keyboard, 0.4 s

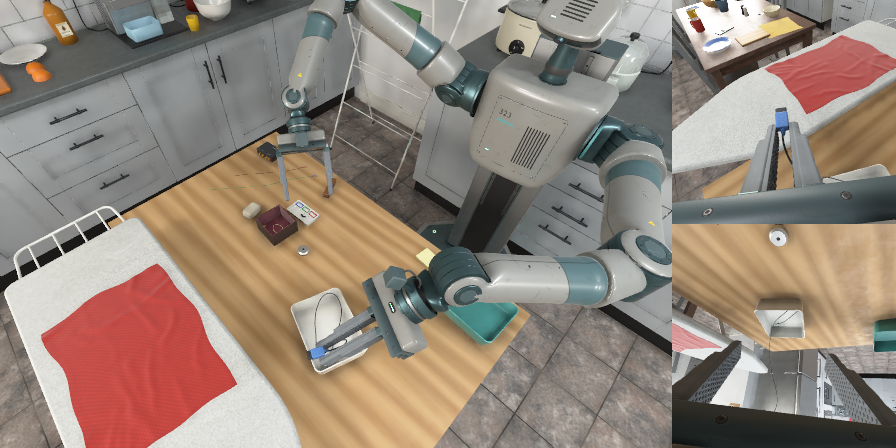R -79 695 659, 14 62 -77, 98 0 17, 110. L -20 607 198, -77 59 -24, -29 0 96, 15. Camera 948, 0 78 62, 100 1 0

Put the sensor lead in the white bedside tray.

L> d25 f35 s7 i1 l3 x15
